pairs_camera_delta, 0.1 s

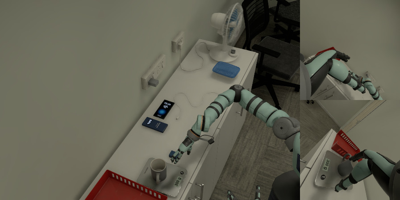R 153 278 1592, -15 73 67, -77 33 -54, 81, tips 13 -8 104, 17 83 106, 4 90 105. L 326 315 1142, -8 -73 68, 96 -23 -13, 81, tips 13 10 103, 18 -89 104, 3 -89 105. Camera 1453, -6 -72 -69

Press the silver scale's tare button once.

R: position x=+15 y=+4 z=-2 rotation rx=+6.3 ry=-6.2 rz=-1.3 grip=-1 thumb thumb_x=+0 thumb_y=+2 thumb_z=+0 index index_x=+0 index_y=+2 index_z=-1 middle middle_x=+0 middle_y=-4 middle_z=+0 | L: position x=+0 y=+0 z=+0 rotation rx=+0.0 ry=-0.1 rz=+0.0
